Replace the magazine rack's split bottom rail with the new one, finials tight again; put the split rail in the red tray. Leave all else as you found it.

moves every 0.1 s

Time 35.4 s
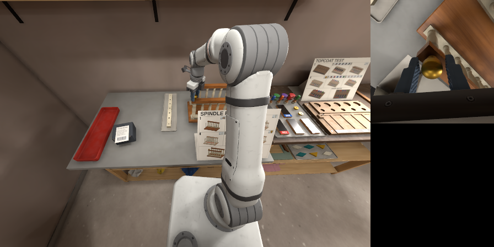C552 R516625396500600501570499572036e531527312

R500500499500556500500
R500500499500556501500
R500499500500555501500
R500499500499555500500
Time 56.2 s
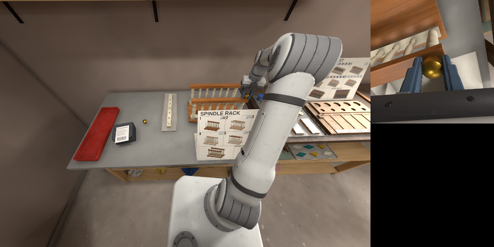C552 R593625398500600500599500487026e562533317

R500500500500445500500
R500500500500444500500
R500500500500444500500
R500500500500445500500
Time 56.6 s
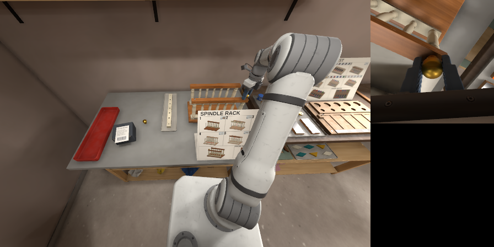C552 R593625398500600500576500565026e562533317

R500500500500445500500
R500500500500444500500
R500500500500444500500
R500500500500445500500
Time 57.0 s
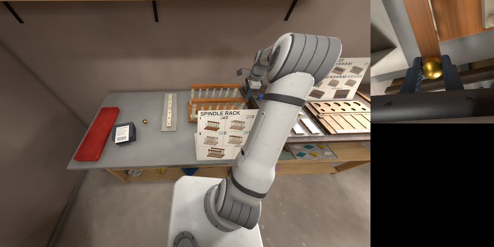C552 R593625398501600500503500600026e562533317

R500500500500445500500
R500500500500445500500
R500500500500444500500
R500500500500448500500
